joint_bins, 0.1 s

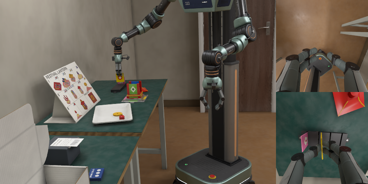R joints -9 49 72 53 -69 -62, 341 -576 109, 1 0 -100, 67 74 1, 0, tips 0 -8 145, 12 7 146, -12 7 146. L joints 10 21 72 20 -83 126, 460 394 94, 1 0 -100, 68 -74 0, 26, tips 0 22 146, 12 -20 146, -12 -20 146. Torso joints 917. Base. Camera 1592 1356 583, -57 -78 -26, -80 60 -7

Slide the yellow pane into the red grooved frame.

122 129 148 126 123 124 0 128 128 128 128 128 128 128 128 128 128 128 128 128 128 128 53 128 128 128 128 128 128 128 128 128 128 128 128 128
